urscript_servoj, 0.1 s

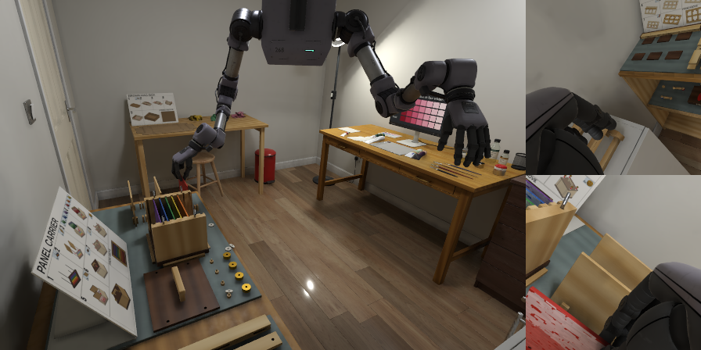R joints -34 18 92 -35 -43 89, 241 -461 153, 6 -7 -100, 59 -80 9, 0, tips 15 40 124, 21 54 125, 5 53 124, -11 40 60, -27 38 54. L joints 26 26 93 25 -82 1, 592 425 435, 0 0 -100, -100 0 0, 96, tips 15 12 123, 26 -105 124, 5 -106 125, -16 -106 122, -40 -102 103. Torso joints 789. Base. Camera 1364 -2 669, -92 -8 -39, -10 99 2
servoj([-0.5940, 0.3135, 1.6113, -0.6085, -0.7576, 1.5593]) # right
rq_move(255) # right
set_thumb([0.015, 0.040, 0.124]) # right
set_index([0.021, 0.054, 0.125]) # right
set_middle([0.005, 0.053, 0.124]) # right
set_ring([-0.011, 0.040, 0.060]) # right
set_little([-0.027, 0.038, 0.054]) # right
servoj([0.4494, 0.4467, 1.6265, 0.4422, -1.4245, 0.0247]) # left
rq_move(0) # left
set_thumb([0.015, 0.012, 0.123]) # left
set_index([0.026, -0.105, 0.124]) # left
set_middle([0.005, -0.106, 0.125]) # left
set_ring([-0.016, -0.106, 0.122]) # left
set_little([-0.040, -0.102, 0.103]) # left
set_torso([0.789])
set_base([0.000, 0.000, 0.0000])

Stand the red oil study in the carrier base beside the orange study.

servoj([-0.6423, 0.3523, 1.7808, -0.5250, -0.8741, 1.4905]) # right
set_thumb([0.018, 0.060, 0.115]) # right
set_index([0.020, 0.042, 0.120]) # right
set_middle([0.005, 0.045, 0.120]) # right
set_ring([-0.011, 0.041, 0.057]) # right
set_little([-0.027, 0.039, 0.052]) # right
servoj([0.4494, 0.4458, 1.6264, 0.4415, -1.4243, 0.0248]) # left
set_base([0.000, 0.000, -0.0001])
